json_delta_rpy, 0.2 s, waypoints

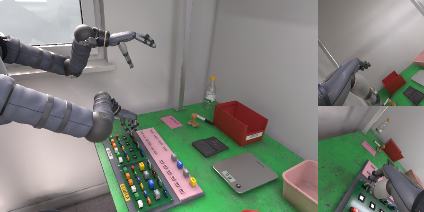R 555 47 803, 7 -14 -99, 100 0 7, 2, tips 14 38 124, 24 55 125, 7 55 125, -10 43 56, -22 42 51. L 586 -26 1192, 64 -19 -74, -71 20 -67, 96, tips 15 12 123, 21 -106 124, 4 -106 125, -13 -107 122, -28 -104 102. Base. Camera 239 -823 1421, 42 78 -46, 89 -46 3

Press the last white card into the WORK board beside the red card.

{"right": {"position": {"x": -0.4, "y": -5.3, "z": -6.3}, "rotation": {"roll": 6.0, "pitch": -0.1, "yaw": 0.0}, "grip": 0.00, "thumb": {"thumb_x": 2.1, "thumb_y": 23.7, "thumb_z": -9.9}, "index": {"index_x": -2.8, "index_y": -11.1, "index_z": -4.7}, "middle": {"middle_x": -1.5, "middle_y": -12.4, "middle_z": -6.5}, "ring": {"ring_x": -0.1, "ring_y": 0.3, "ring_z": -0.4}, "little": {"little_x": 0.5, "little_y": -0.4, "little_z": 0.4}}, "left": {"position": {"x": 0.6, "y": -0.7, "z": -0.3}}}
